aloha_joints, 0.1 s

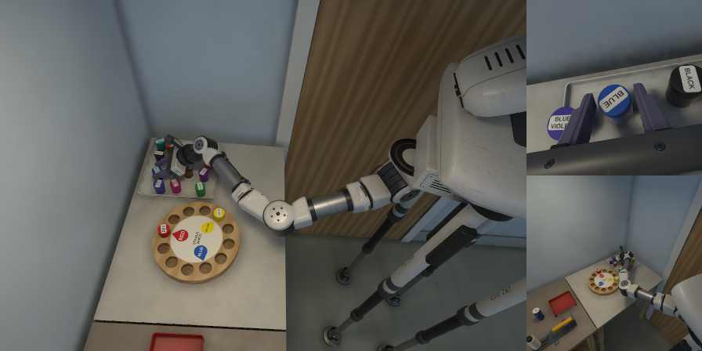R joints -39 72 83 73 -23 -64 114, 1017 83 48, 75 30 -59, 36 -93 -2, 46. Torso joints 629. Base. Camera 483 683 1029, 14 -59 -80, -94 -33 8
[-0.673, 1.263, 1.453, 1.281, -0.407, -1.109, 1.996, 0.42, 0.629, 0.000, 0.000, 0.000]

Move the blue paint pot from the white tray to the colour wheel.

[-0.672, 1.263, 1.453, 1.280, -0.406, -1.109, 1.996, 0.27, 0.629, 0.000, 0.000, 0.000]
